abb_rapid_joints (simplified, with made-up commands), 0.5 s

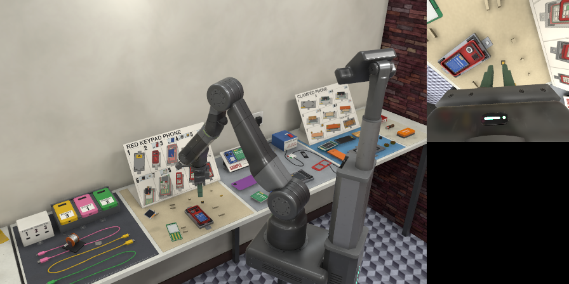R joints 5 44 96 0 40 -41, 511 -102 889, 0 0 -100, 59 -80 0, 19. Torso joints 500. Base. Camera -327 1117 1931, 47 -75 -47, -86 -51 -3
MoveAbsJ [4.7,44.4,95.9,0.1,39.7,-41.2], v10, fine, tool0;
g_MoveTo 19.3;
Set_torso [499.6];
Set_base [0.0,0.0,0.0];

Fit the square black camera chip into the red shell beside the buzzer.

MoveAbsJ [6.6,47.2,95.4,0.1,37.0,-38.2], v60, fine, tool0;
Set_base [0.0,0.2,0.0];
